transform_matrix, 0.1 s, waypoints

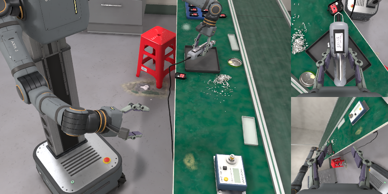R 643 -37 1066, 13 87 -47, 19 -49 -85, 74. L 285 659 859, 1 -31 -95, -99 -12 3, 47. Camera 1186 -487 1787, -57 49 -66, 65 76 1
right matrix: 0.974 0.185 0.128 0.643 -0.021 -0.490 0.871 -0.037 0.224 -0.852 -0.474 1.066; gripper: 0.074
left matrix: 0.125 -0.992 0.007 0.285 -0.942 -0.121 -0.314 0.659 0.312 0.033 -0.949 0.859; gripper: 0.047

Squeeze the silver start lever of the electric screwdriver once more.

right matrix: 0.975 0.183 0.129 0.643 -0.023 -0.491 0.871 -0.038 0.222 -0.852 -0.475 1.066
left matrix: 0.166 -0.985 0.051 0.284 -0.943 -0.173 -0.283 0.670 0.287 -0.001 -0.958 0.853; gripper: 0.030
